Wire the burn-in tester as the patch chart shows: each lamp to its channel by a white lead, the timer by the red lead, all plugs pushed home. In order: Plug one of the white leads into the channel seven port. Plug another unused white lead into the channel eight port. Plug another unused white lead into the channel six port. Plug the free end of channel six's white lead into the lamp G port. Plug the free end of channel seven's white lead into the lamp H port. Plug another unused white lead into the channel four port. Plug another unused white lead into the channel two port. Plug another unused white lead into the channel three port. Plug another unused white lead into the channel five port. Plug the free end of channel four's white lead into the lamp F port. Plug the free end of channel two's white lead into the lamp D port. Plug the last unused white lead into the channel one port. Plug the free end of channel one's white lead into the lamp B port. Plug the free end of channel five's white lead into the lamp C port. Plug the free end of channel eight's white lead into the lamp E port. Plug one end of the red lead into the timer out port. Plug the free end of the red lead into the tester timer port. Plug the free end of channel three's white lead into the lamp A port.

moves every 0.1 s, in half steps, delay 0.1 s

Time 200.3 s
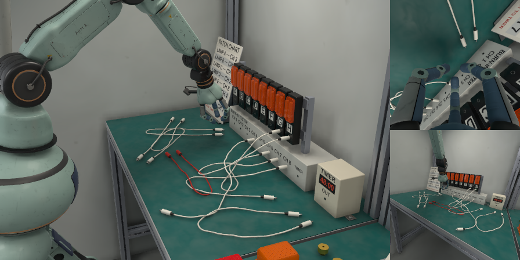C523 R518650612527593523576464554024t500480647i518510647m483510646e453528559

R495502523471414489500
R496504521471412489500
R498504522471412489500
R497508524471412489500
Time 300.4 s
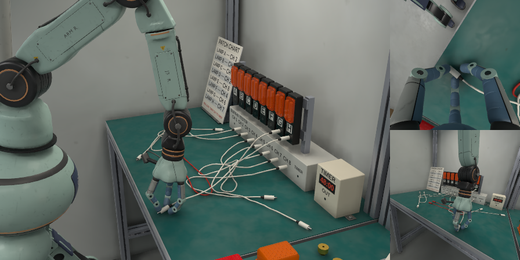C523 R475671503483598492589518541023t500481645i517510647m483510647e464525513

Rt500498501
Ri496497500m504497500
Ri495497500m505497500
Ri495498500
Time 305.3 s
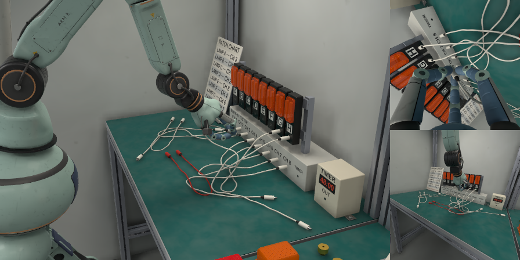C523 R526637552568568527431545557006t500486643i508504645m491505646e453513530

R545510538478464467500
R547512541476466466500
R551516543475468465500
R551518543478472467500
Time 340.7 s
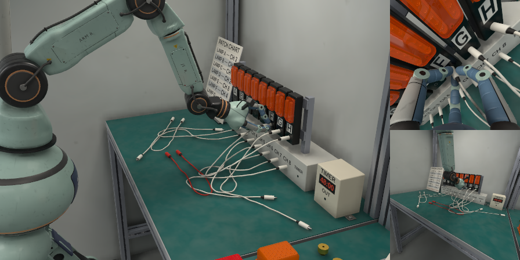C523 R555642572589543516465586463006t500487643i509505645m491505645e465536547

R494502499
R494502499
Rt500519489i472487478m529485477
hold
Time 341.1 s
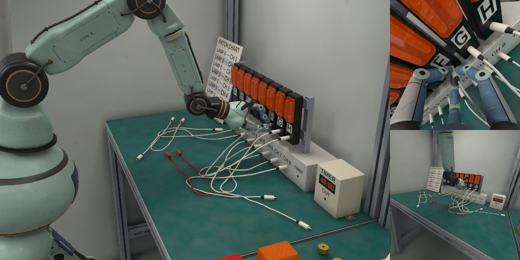C523 R555642572589543516466586463007t500486644i509504645m491505645e465536547

hold
Rt500510494i485493490m516492490
Rt500500499i500499500m500499500
Rt500498500i502501500m498501500
Rt500497500i503502500m497502500
Rt500498500i503502499m497502499
hold
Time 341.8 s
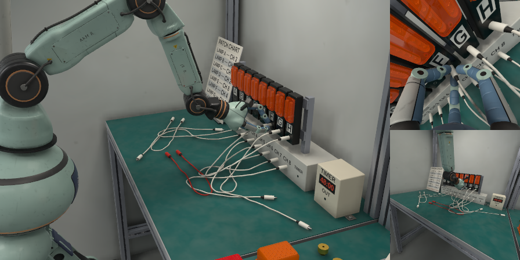C523 R554642572589543516465586463013t500482644i512505645m488506646e465536547

Rt500499500i501501500m499501500
Ri504503501m496503501
R489496495t500499501i505504501m496504501
R467488489500500504500t500498502i505504502m496503501
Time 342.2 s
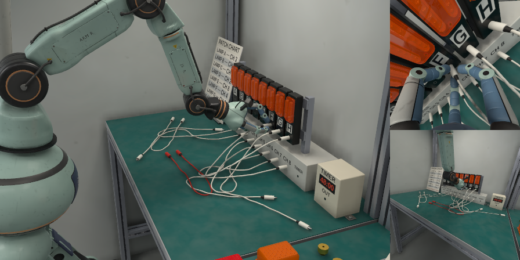C523 R553642572589543516465586463020t500481644i516508645m484508646e464535547

R449478487486492508500t500498502m497502501
R442470494462476507500
R447468502446460504500t500499501i501501500
R460474508435450502500m499501500
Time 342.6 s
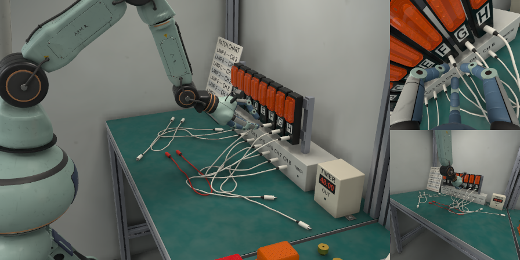C523 R542636571584551519470573438026t500479646i519510647m482510647e458524544

R469480511432444500500t500502500i497499499m503498499
R475482517431442497500t500506498i492495497m508495497
R477486521433440494500t500503499i497498499m504498499
R480488525436440493500t500499501i501501501m499501501
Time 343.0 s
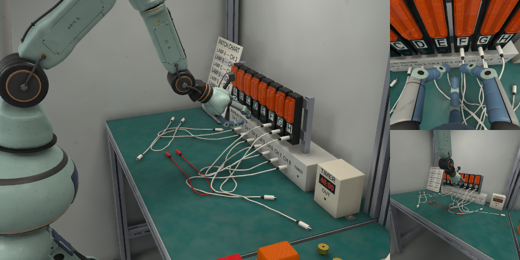C523 R536633574576560525507531405016t500483645i514508645m486507645e452517542

R483488527438438494500t500497501
R484490530438436494500
R484492530440436491500
R484494533443434490500
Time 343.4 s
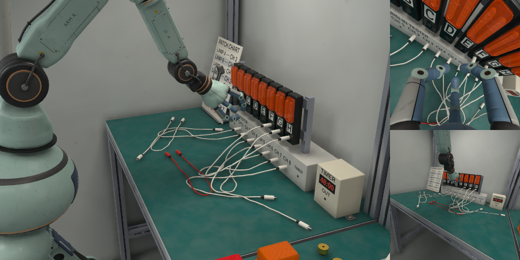C523 R532631580567568529551486415023t500480646i517510647m483510647e449513542

R485496535441432492500
R487498536443432493500
R488498538445430494500
R487500539447428498500
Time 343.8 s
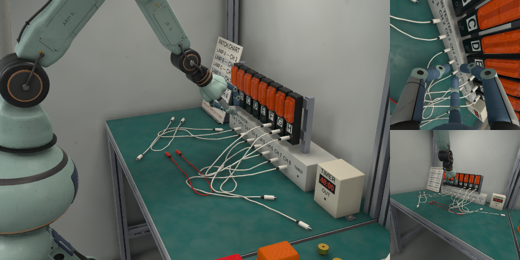C523 R528631588556577530581455464024t500480646i517510647m483510647e447512543

R487500539448428500500
R488502542450426501500
R487504546452422501500
R486506548455416500500
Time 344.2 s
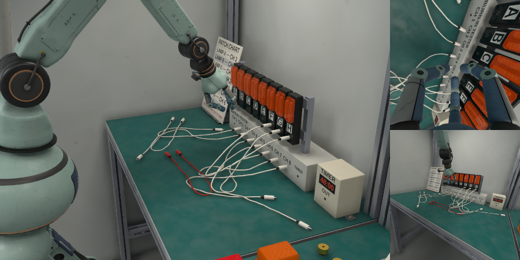C523 R526631596542587527585452521024t500480646i517510647m483510647e447514546

R488508549455412496500
R488512549459412493500
R489514552464412494500
R488516554465410495500
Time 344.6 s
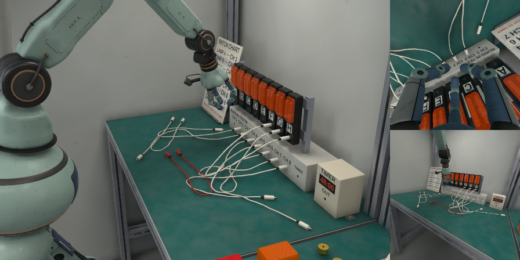C523 R522634608528594520542469585024t500480646i517510647m483510647e449520554

R488518554467408493500
R489520555469408493500
R489524555469410493500
R488528556469408493500
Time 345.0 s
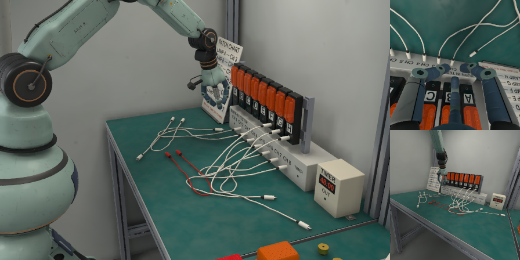C523 R519639619521597514476491597024t500480646i517510647m483510647e451529562

R488532556471408494500
R489538555472410496500
R489546555472408496500
R490554553472410496500
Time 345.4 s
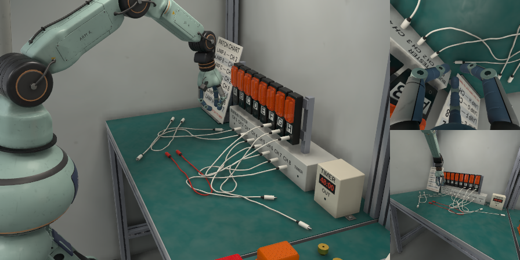C523 R517647631517598506420510559024t500480646i517510647m483510647e452542572

R492560547474418496500
R493560533480438497500
R497552520487458499500
R499536509
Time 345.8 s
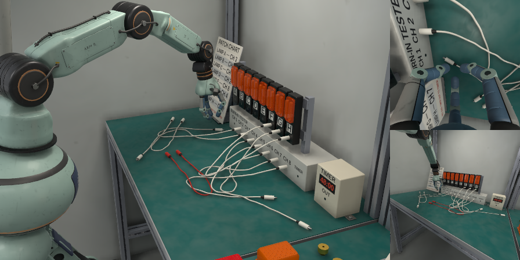C523 R515658638517598499403517515024t500480646i517510647m483510647e452555579

R500518504500496500500
R500506500500500500500
hold
R500500500
hold
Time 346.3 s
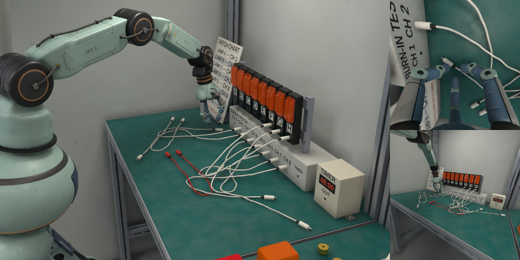C523 R515662638517598498402518511024t500480646i517510647m483510647e453561581

hold
R510510504
R519518507
R524524508
R521522508
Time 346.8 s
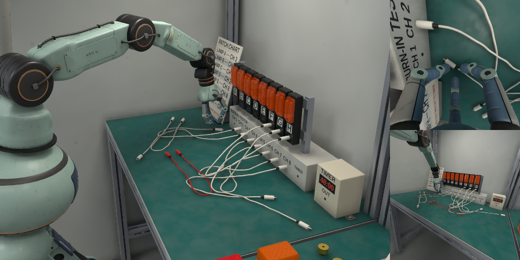C523 R518665640517598498402517511024t500480646i517510647m483510647e454568581

R511520505
R505516503
R502510501
hold
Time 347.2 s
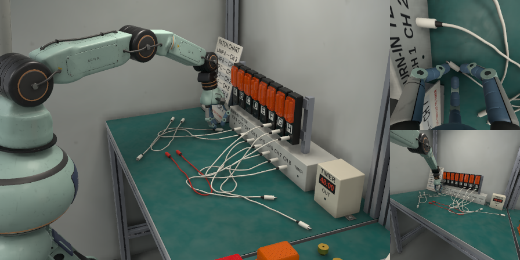C523 R520668640517598498402517511024t500480646i517510647m483510647e454574582

hold
hold
R499506497
R500512496500502500500
R499514497
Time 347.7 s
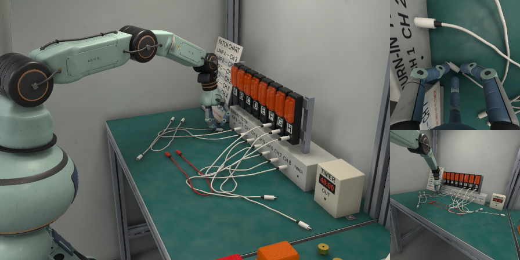C523 R520669640517598498402518511024t500480646i517510647m483510647e455574582

R501512498
R504506500
R507504500
R508506498
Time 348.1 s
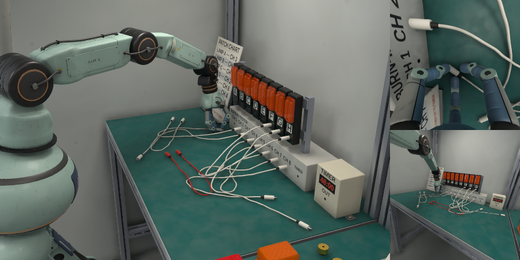C523 R520671640518598498402518512023t500480646i517510647m483510647e455576582

R507506497
Rt500499501
R503504499
Rt500498501i496497500m505497500
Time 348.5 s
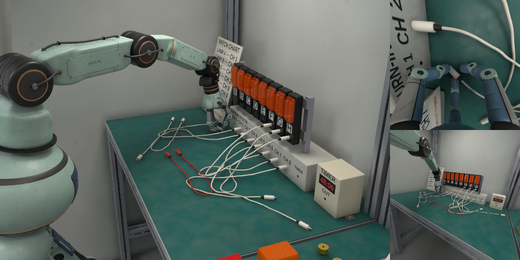C523 R522671639518598498402518512023t500481646i517510647m483510647e455578581

R500504500
Ri496497500m505497500
Ri495497500m501500500
Ri495498500m500500499
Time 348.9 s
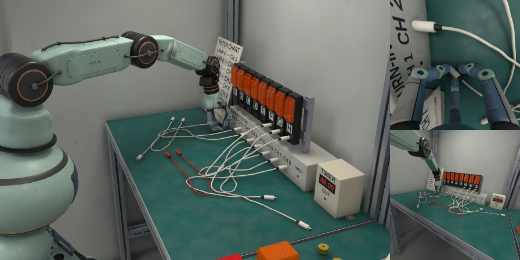C523 R522672640518598498402518512018t500480646i513507647m486508648e455578581

Ri495498500
Ri495497499
Rt500504498i494496496m509495496
Ri494496496m510495496
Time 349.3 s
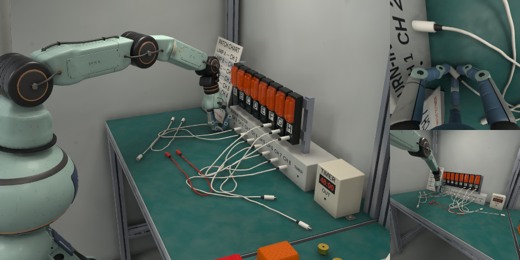C523 R522672640518598498402518512016t500480646i509506647m485508647e455578581

Rt500505499i494496496
Rt500505499i492496496m509495496
Rt500506498i491496495m510494495
Rt500507497i490495494m511494494
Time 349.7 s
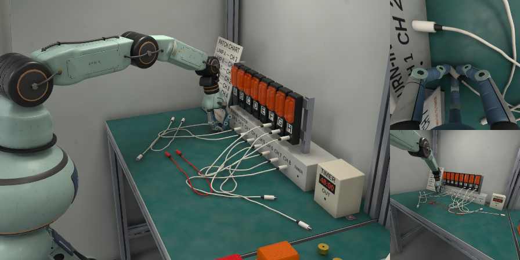C523 R522672640518598498402518512013t500482646i510505646m487507647e455578581

R498500499i488495493m512493493
R499482497t500508497i488494493m513492493
R499458494t500509496i487494492m514492492
R499430487503496502500i486495492m515493492
